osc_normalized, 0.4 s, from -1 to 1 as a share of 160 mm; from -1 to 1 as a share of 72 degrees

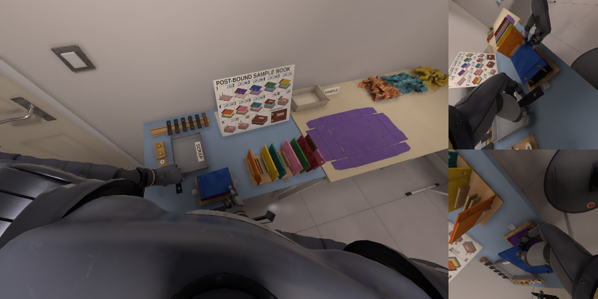R 260 23 75, 81 57 -12, -3 -15 -99, 0, tips 16 40 124, 25 54 125, 9 55 125, -10 40 62, -20 38 55. L 231 249 98, 15 8 -99, -48 88 0, 10, tips 15 -29 124, 16 -64 125, 7 -44 67, -10 -42 59, -22 -40 53. Base. Head 13 63. Camera 111 15 735, 44 11 -89, 23 -97 0

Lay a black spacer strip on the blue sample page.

[0.001, 0.014, -0.117, -0.045, 0.003, 0.000, 1.00, 0.000, 0.000, 0.000, 0.000, 0.000, 0.000, 0.000, 0.000, 0.000, 0.000, 0.000, 0.000, 0.000, 0.000, 0.000, 0.000, 0.000, 0.000, 0.000, 0.000, 0.000, 1.00, 0.000, 0.000, 0.000, 0.000, 0.000, 0.000, 0.000, 0.000, 0.000, 0.000, 0.000, 0.000, 0.000, 0.000, 0.000, 0.000, 0.000, 0.000, 0.000, 0.000]
